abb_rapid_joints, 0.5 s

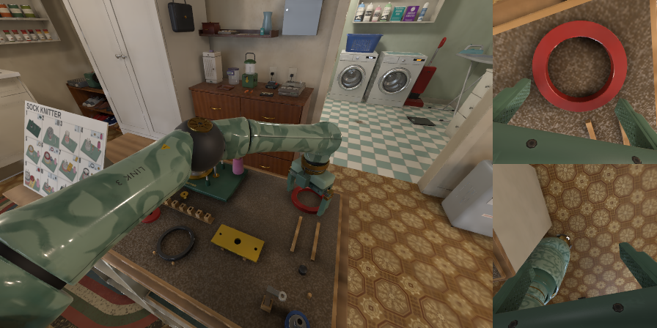R joints 145 76 -108 119 158 -132 93, 402 -363 232, -1 0 -100, 0 -100 0, 110. L joints 105 2 -105 52 129 -94 46, 626 31 40, 0 0 -100, -51 -86 0, 110. Torso joints 221. Base. Camera 198 35 468, 73 33 -60, 41 -91 0
T_ROB_R: MoveAbsJ [145.1,75.9,-108.4,119.5,158.4,-132.0,93.1], vmax, fine, tool0;
T_ROB_R: g_MoveTo 110.0;
T_ROB_L: MoveAbsJ [105.0,2.2,-105.5,52.1,129.1,-94.2,46.5], vmax, fine, tool0;
T_ROB_L: g_MoveTo 110.0;
Set_torso [221.3];
Set_base [0.0,0.0,0.0];

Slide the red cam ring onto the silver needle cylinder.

T_ROB_L: MoveAbsJ [102.4,-1.4,-104.8,44.3,128.4,-94.4,42.8], vmax, fine, tool0;
Set_base [0.1,-0.1,0.0];
